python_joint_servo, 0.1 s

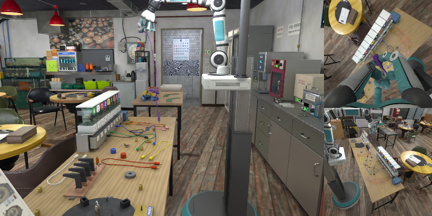R joints 5 -3 90 -8 63 -165, 601 -78 1586, 49 -17 -86, -81 28 -51, 39, tips 0 28 100, 14 -2 144, 16 22 108, -16 22 109, -13 -2 143. Torso joints 919. Base. Camera 262 1768 1418, 10 -97 -21, -99 -10 -1
arm.servo_j([0.089, -0.059, 1.574, -0.137, 1.103, -2.874])
arm.gripper.move(0.039)
arm.move_thumb(0.000, 0.028, 0.100)
arm.move_index(0.014, -0.002, 0.144)
arm.move_middle(0.016, 0.022, 0.108)
arm.move_ring(-0.016, 0.022, 0.109)
arm.move_little(-0.013, -0.002, 0.143)
torso.move(0.919)
base.move(0.000, 0.000, 0.000)

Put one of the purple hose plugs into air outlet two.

arm.servo_j([0.099, -0.093, 1.645, -0.186, 1.080, -2.776])
arm.move_thumb(0.000, 0.028, 0.099)
arm.move_index(-0.002, 0.000, 0.135)
arm.move_little(0.002, -0.001, 0.134)
